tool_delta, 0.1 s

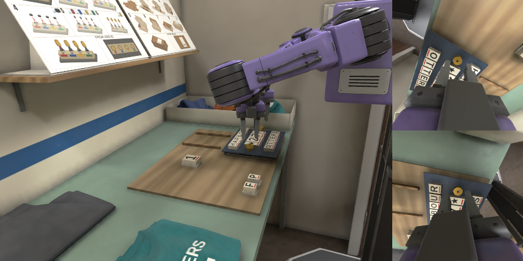R 261 354 1127, 0 100 0, 100 0 -3, 36. L 177 355 932, 0 100 0, -100 0 6, 36. Base. Camera 452, -2 33 94, 100 5 0

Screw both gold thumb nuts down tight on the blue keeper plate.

R500501439500500500500 L500499438500500500500 B500500500
